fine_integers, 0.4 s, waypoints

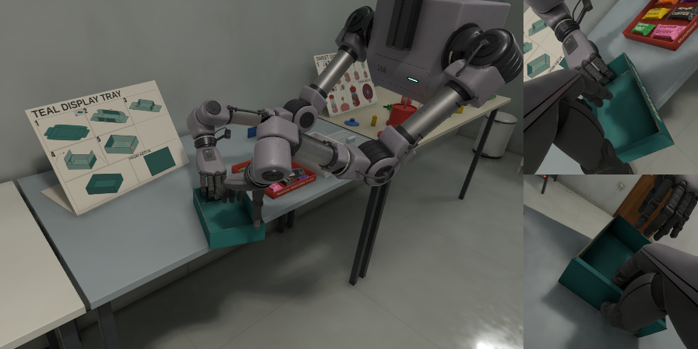R 569 -119 786, 0 9 -100, 4 99 9, 0, tips 15 42 122, 21 57 125, 5 57 124, -12 57 121, -30 57 109. L 566 78 851, 6 -3 -100, -5 100 -3, 96, tips 15 13 123, 26 -106 124, 5 -106 125, -16 -106 122, -40 -102 103. Base. Camera 883 762 1378, -40 -77 -49, -90 43 6
56866,-11901,78608,663,31357,1476,46,1530,4178,12186,2133,5712,12486,500,5736,12417,-1171,5736,12054,-3025,5742,10894,56595,7777,85107,-860,30803,-442,9600,1506,1250,12280,2599,-10612,12418,500,-10631,12538,-1612,-10647,12204,-3971,-10196,10322,0,0,0

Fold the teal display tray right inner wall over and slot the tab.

58129,-16452,78636,-519,31371,2168,0,1989,6927,10699,2032,3979,11736,500,5224,12193,-1171,5435,11954,-3218,5414,10814,54716,10580,86015,-4114,29662,-3205,9600,1465,1196,12289,2622,-10542,12451,500,-10658,12534,-1643,-10585,12209,-3954,-10136,10350,-2,-8,-1
